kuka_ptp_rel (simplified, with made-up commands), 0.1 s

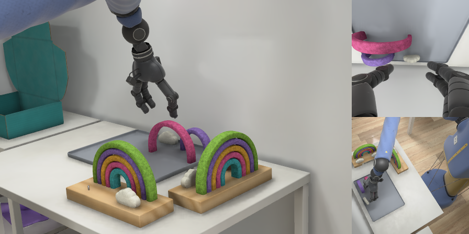R joints 108 0 -110 83 -60 5 62, 846 263 929, 28 18 -94, -41 91 6, 82, tips 0 -53 177, 15 51 178, -15 52 178. Torso joints 609. Camera 280 -1357 1389, 34 90 -27, 93 -37 -6

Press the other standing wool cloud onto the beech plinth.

PTP_REL {A1 -0.99, A2 -0.84, A3 -0.44, A4 -1.39, A5 0.20, A6 -0.71, A7 0.09}
GRIP(82.8)
